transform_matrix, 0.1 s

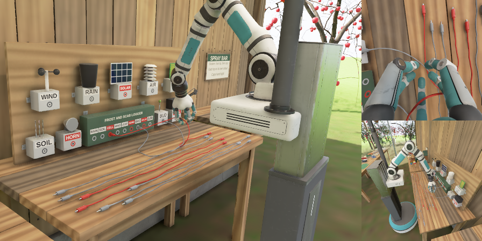R 541 -176 118, 5 -39 -92, -46 81 -37, 30, tips 0 -23 147, 22 -7 147, 14 19 147, -14 19 147, -22 -7 147. Base. Camera -370 1099 514, 58 -78 -25, -79 -60 6
matrix: -0.885 -0.462 0.051 0.541 -0.444 0.807 -0.389 -0.176 0.139 -0.367 -0.920 0.118; gripper: 0.030; thumb: 0.000 -0.023 0.147; index: 0.022 -0.007 0.147; middle: 0.014 0.019 0.147; ring: -0.014 0.019 0.147; little: -0.022 -0.007 0.147
base: 0.000 0.000 0.000

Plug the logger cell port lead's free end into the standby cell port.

matrix: -0.970 -0.242 0.013 0.530 -0.236 0.932 -0.274 -0.232 0.054 -0.269 -0.962 0.104; index: 0.022 -0.008 0.147; middle: 0.014 0.019 0.146; ring: -0.014 0.018 0.147
